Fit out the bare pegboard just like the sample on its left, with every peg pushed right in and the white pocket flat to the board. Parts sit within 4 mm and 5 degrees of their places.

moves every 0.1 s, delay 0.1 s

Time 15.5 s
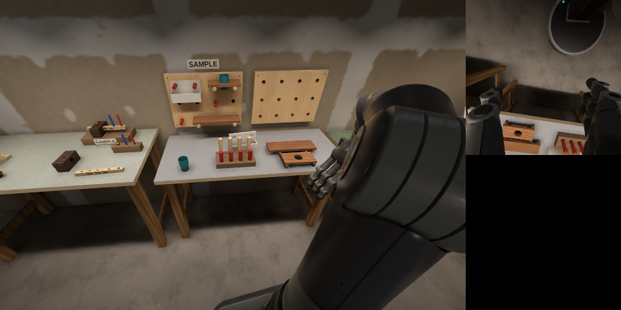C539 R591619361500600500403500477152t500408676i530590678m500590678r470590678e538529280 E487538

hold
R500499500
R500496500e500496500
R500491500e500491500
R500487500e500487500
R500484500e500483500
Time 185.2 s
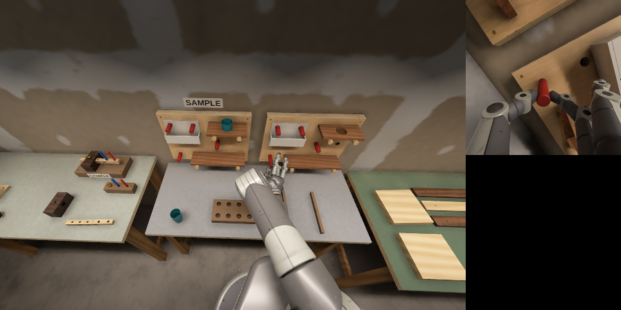C551 R557725416503498600550414496018t500478675i530602674m500519677r470595676e515638330 E528550

R500500507t500508498i500502499m500488496
R501500508t500499500i500501500m500501500
R501500506t500498500i500499500m500502500
R500499504t500497500m500502500
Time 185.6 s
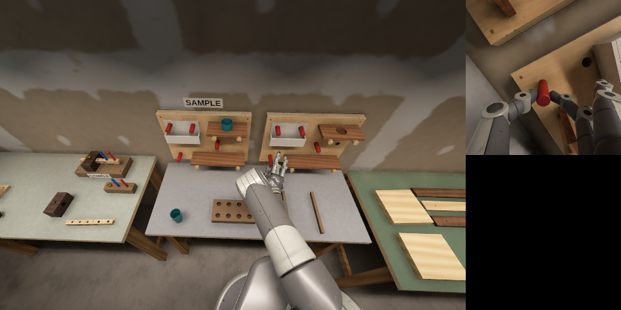C551 R557725419503497600550414496022t500476675i530602674m500522678r470595676e516638330 E528550

R500499503t500496500i500497502m500503500
R500500503t500490500i500510494m500509500r500514492
R501500501i500515490r500520489
R500500488t500495500i500515489r500520488
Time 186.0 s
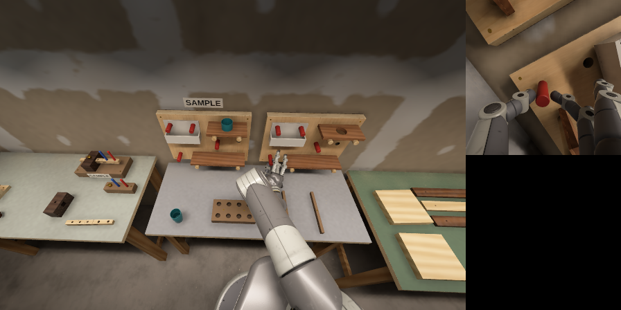C551 R557725421503497600550414496034t500470675i530606671m500527678r470602672e516638330 E528550

R499500476i500508494r500516489e493498498
R494506474i500505496r500510492
R490513479i500505496r500506494
R491514493i500505496r500503497
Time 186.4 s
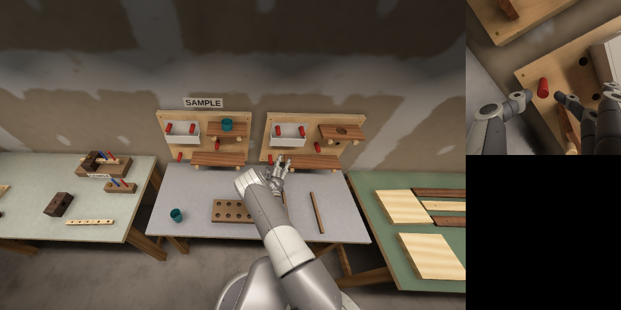C551 R555726411503498600550414497041t500467675i530615666m500531678r470622660e513639329 E528550

R493511507i500505496
R496506514i500505496r500502499
R499503515i500505496
R500501516i500505495
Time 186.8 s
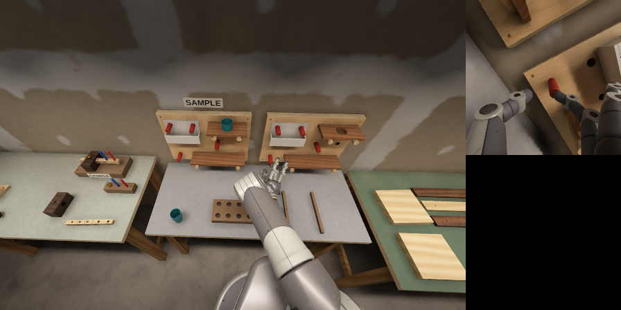C551 R553731415503497600550414496041t500467675i530620661m500531677r470625656e514642329 E528550

R500501516i500505496
R500501520i500505496m500500502
R499502523m500500504
R499501522i500502498m500500506
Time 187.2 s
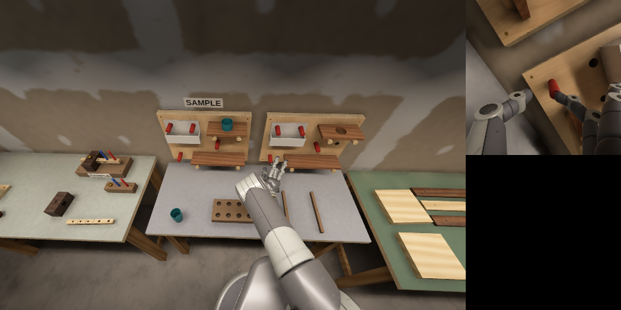C551 R553731418504495600549413493042t500467675i530624658m500532673r470625657e516644331 E528550

Ri500501499
Rm500500508
hold
Rm500499509
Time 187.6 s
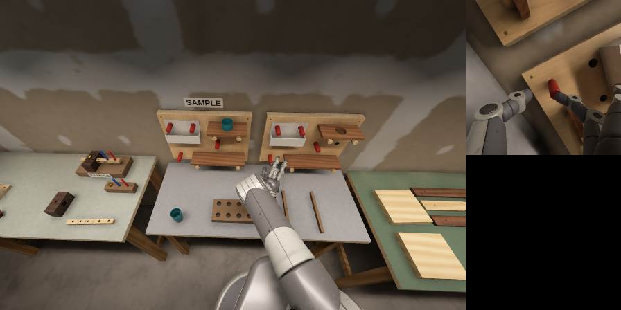C551 R553731418505494600549413492042t500467675i530625657m500532674r470625657e516645331 E528550

Rt500496500m500504508
R500500520t500488500m500514508
R500500515t500483501m500524507
R498498504495497501500m500526506
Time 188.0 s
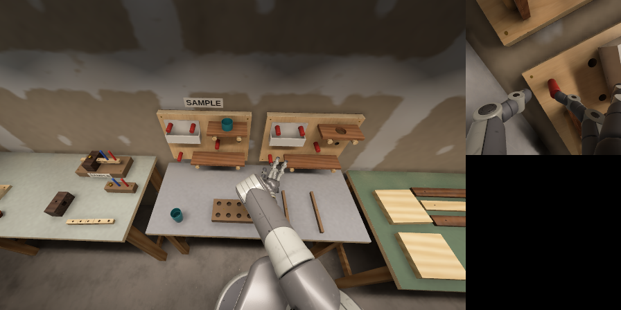C551 R553731416505494600549413492055t500458676i530625657m500536678r470625657e516645330 E528550

R496496492494498502500t500491500m500526504e489484500
R488494480493498503500m500524501e482479498
R476496470491498503500m500502497
R464496470490498504500m500491496
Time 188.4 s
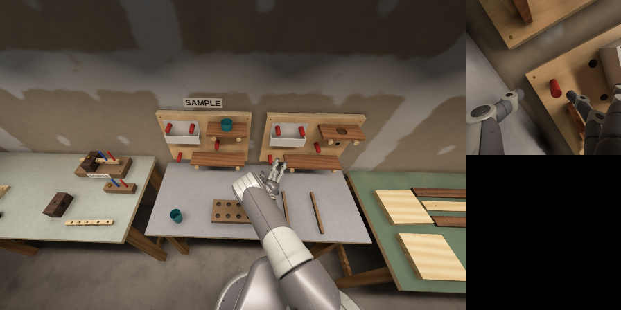C551 R549730409503501600552414499089t500449676i530625657m500561682r470625657e508637327 E528550

R455497474488498505500m500489497
R452497476487499505500
R451496477487499506500
R451496477487498506500e476461485
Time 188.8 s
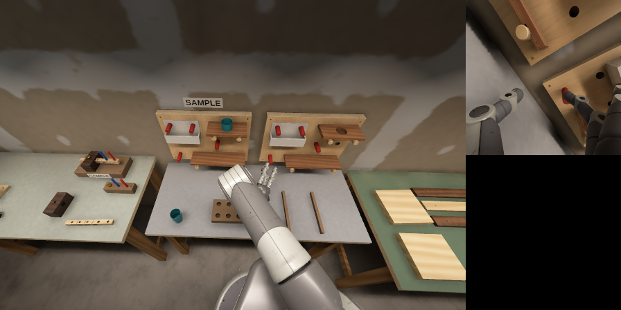C551 R526729396500522598559421518078t500449676i530625657m500550678r470625657e497620323 E528550

R451497477487498506500e479462484
R451497477486499505500e484461484
R452496477486499505500e488462484
R452496478487498506500e490464484
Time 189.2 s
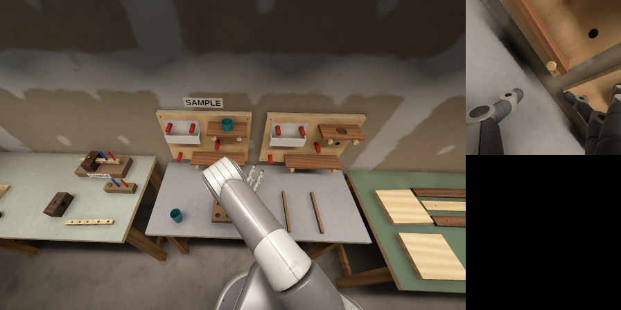C551 R507728387496539592564430532078t500449676i530625657m500550678r470625657e489603316 E528550

R452497478487498506500e492467484
R452497478487499506500
R452496478487499506500
R453496478487498505500
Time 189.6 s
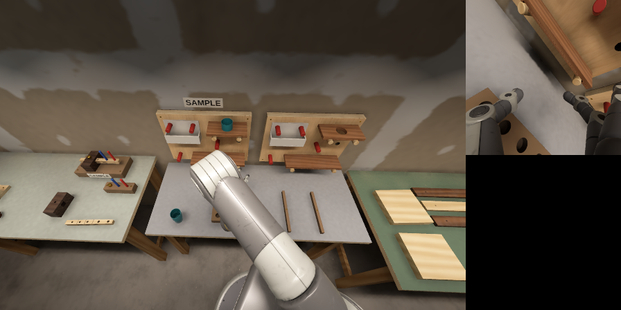C551 R483727375489557582570446547078t500449676i530625657m500550678r470625657e487589309 E528550

R453497478486498505500
R452497478486498506500
R452496478487499506500
R452496479487499506500e497485488
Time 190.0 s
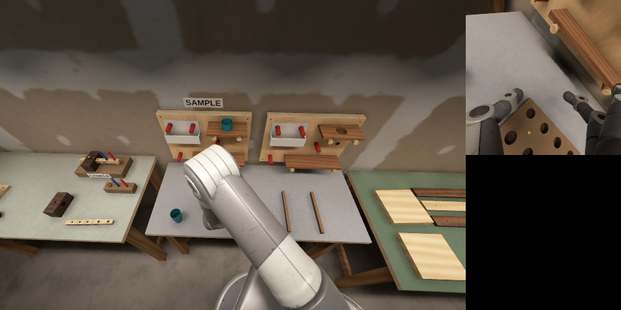C551 R461726365482571568572463558078t500449676i530625657m500550678r470625657e486580304 E528550

R452497479486498506500
R452497478486498505500
R453497479487498505500
R453498479487498506500
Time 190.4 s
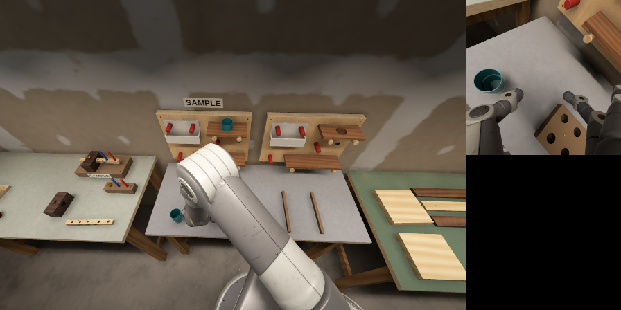C551 R442725356475580554573479565078t500449676i530625657m500550678r470625657e484576299 E528550

R455499479487499506500
R462502483489499505500
R471507486492499504500
R483510492495499502500
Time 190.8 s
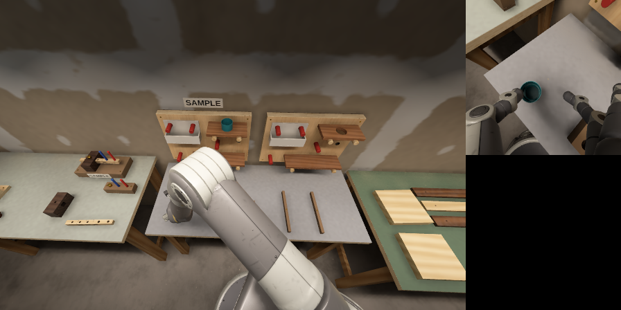C551 R423726347468586539573496568078t500449676i530625657m500550678r470625657e482578298 E528550

R493509497498499501500
R498506499
hold
hold
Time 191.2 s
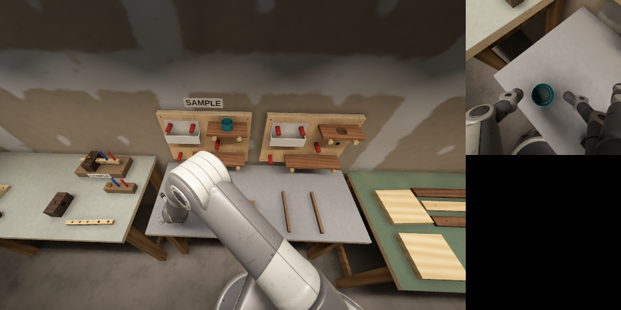C551 R420729346466587536573500569078t500449676i530625657m500550678r470625657e481581299 E528550

hold
hold
R501500500
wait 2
R500501500t500501500
R501506500t500509500m500491500
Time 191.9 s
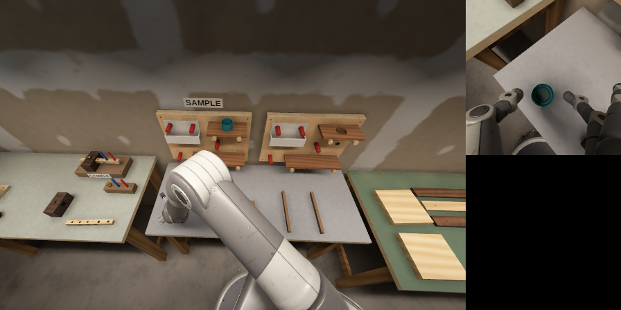C551 R420729346466587536573500569078t500449676i530625657m500550678r470625657e482581299 E528550

R501513501t500512500m500488500
R501521501500500501500t500512500m500488500
R501524501t500501500m500498500
R501521500t500505499i500498502m500492498r500499501
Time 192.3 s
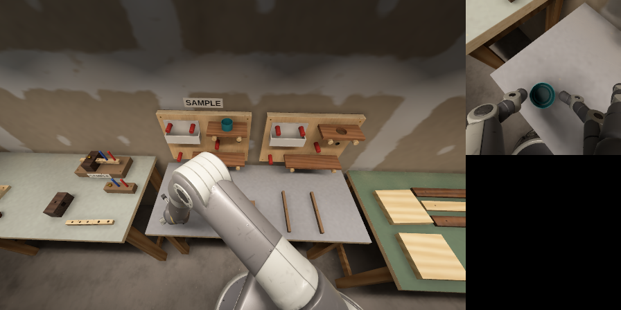C551 R420738346466587536573500569056t500459676i530625657m500538679r470625657e482588304 E528550

R500514500t500501500i500500499m500496500r500500499
R500507499t500504499i500499501m500494499r500499500
Rt500509498i500497503m500488497r500497502
Rt500514497i500495504m500480494r500495504
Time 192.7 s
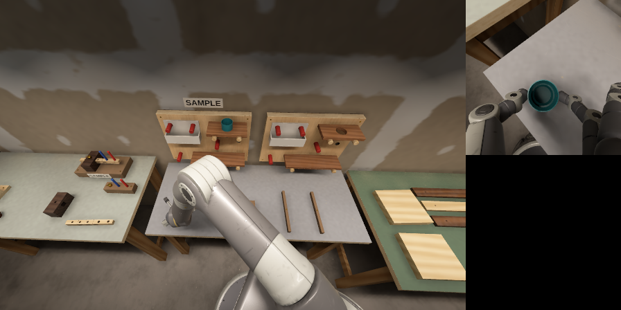C551 R420742346466587536573500569053t500460675i530622660m500536678r470619662e482592306 E528550

Ri500491507m500480495r500494504
Rt500514497m500480495r500495504
Ri500492506r500497502
Ri500492505r500499500
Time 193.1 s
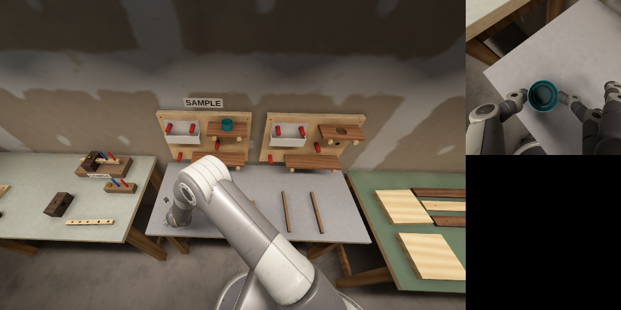C551 R420742346466587536573500569051t500461675i530613667m500535677r470610669e482592306 E528550

Ri500492505r500499501
Ri500493504r500496502
R500495500i500493504r500494503
R500490500
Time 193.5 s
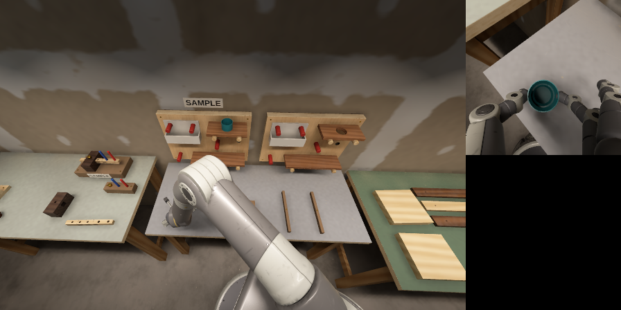C551 R420741346465587536573500569051t500461675i530603672m500535677r470605672e482591305 E528550

R501482499i500495502r500495503
R503475499i500496502r500494503
R508470502500501500500
R517470504499502500500i500496502
